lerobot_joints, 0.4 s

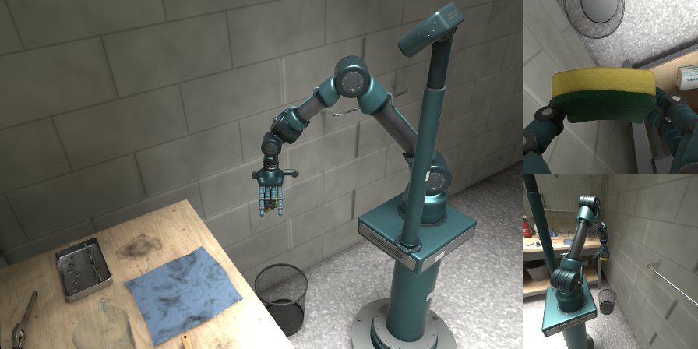R joints -49 34 105 0 35 -102, 403 434 854, 7 9 -99, -87 49 -2, 77, tips 0 -52 144, 35 99 132, 12 43 147, -12 42 147, -35 101 130. Camera -678 1116 1826, 71 -43 -56, -56 -82 -7
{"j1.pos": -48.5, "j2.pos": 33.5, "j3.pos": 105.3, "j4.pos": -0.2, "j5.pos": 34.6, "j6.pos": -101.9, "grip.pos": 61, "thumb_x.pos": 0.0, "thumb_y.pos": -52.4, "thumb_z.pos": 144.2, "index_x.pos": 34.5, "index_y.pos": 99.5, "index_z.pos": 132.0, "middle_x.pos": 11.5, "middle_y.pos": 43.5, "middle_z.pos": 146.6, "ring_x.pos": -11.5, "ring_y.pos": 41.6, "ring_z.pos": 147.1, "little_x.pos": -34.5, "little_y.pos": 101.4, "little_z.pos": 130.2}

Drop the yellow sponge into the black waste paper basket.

{"j1.pos": -44.6, "j2.pos": 44.0, "j3.pos": 108.5, "j4.pos": 0.1, "j5.pos": 22.7, "j6.pos": -100.9, "grip.pos": 49, "thumb_x.pos": 0.0, "thumb_y.pos": -48.7, "thumb_z.pos": 144.6, "index_x.pos": 34.5, "index_y.pos": 101.5, "index_z.pos": 130.1, "middle_x.pos": 11.5, "middle_y.pos": 40.5, "middle_z.pos": 146.1, "ring_x.pos": -11.5, "ring_y.pos": 38.3, "ring_z.pos": 147.0, "little_x.pos": -34.5, "little_y.pos": 101.5, "little_z.pos": 130.1}
